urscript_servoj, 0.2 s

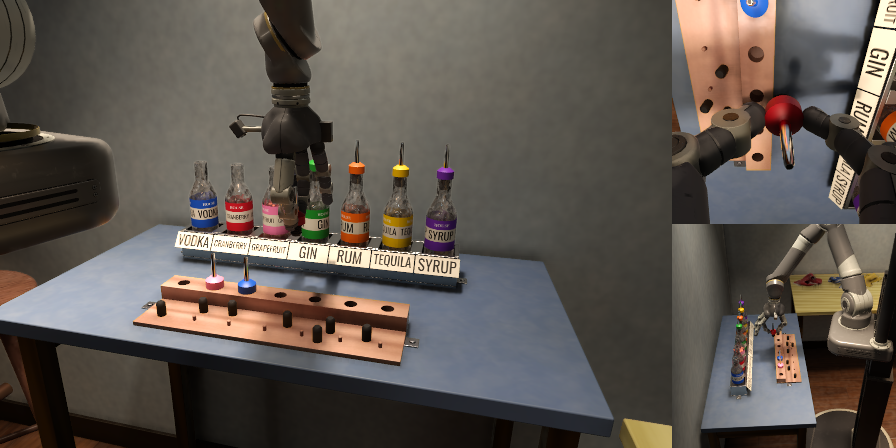R joints 53 33 48 128 -54 39 1, 481 -75 177, 5 1 -100, 96 29 5, 26, tips 0 -26 175, 30 94 176, 0 24 178, -30 97 175. Torso joints 875. Camera -139 -516 406, 82 48 -31, 51 -86 1
servoj([0.9190, 0.5711, 0.8321, 2.2323, -0.9436, 0.6831, 0.0100])
rq_move(211)
set_thumb([0.000, -0.026, 0.175])
set_index([0.030, 0.094, 0.176])
set_middle([0.000, 0.024, 0.178])
set_ring([-0.030, 0.097, 0.175])
set_torso([0.875])

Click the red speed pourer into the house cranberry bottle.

servoj([0.8824, 0.5113, 0.9102, 2.2342, -0.8675, 0.7433, 0.0230])
rq_move(236)
set_thumb([0.000, -0.016, 0.173])
set_middle([0.000, 0.006, 0.171])
set_ring([-0.030, 0.094, 0.176])
